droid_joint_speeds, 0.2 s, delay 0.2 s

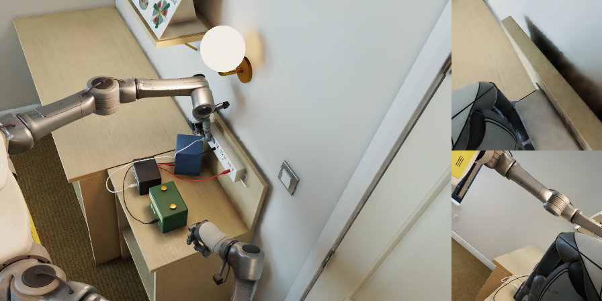R joints 76 71 -103 98 -5 55 68, 519 -162 1016, -17 46 -87, -15 86 49, 0, tips 22 48 87, 19 51 134, 6 47 80, -11 43 71. L joints 80 36 -68 40 -111 85 -73, 811 229 974, 10 -38 -92, -11 -92 37, 0, tips 18 -42 122, 19 -62 122, 7 -48 68, -11 -47 60. Torso joints 751. Base. Camera 124 -706 2153, 45 52 -73, 83 -54 13

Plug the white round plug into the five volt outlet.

[0.00, 0.02, 0.00, 0.04, -0.01, -0.02, 0.00, 1.00, 0.000, 0.000, 0.000, 0.000, 0.000, 0.000, 0.000, 0.000, 0.000, 0.000, 0.000, 0.000, -0.03, 0.12, -0.01, 0.26, 0.01, 0.04, 0.13, 1.00, 0.000, 0.000, 0.000, 0.000, 0.000, 0.000, 0.000, 0.000, 0.000, 0.000, 0.000, 0.000, 0.000, 0.002, 0.000, 0.00]
